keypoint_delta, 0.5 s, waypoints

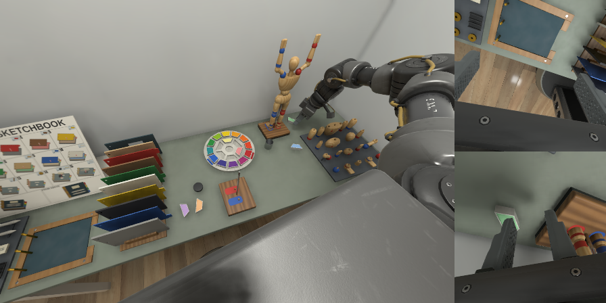R 352 580 632, -25 95 16, -56 -1 -83, 34. L -570 328 109, 0 100 0, 91 0 42, 110. Base. Head -25 53. Camera 638, 0 80 60, 100 0 0

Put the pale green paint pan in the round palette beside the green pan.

R495515545502499504499500506 L499500500 E500500
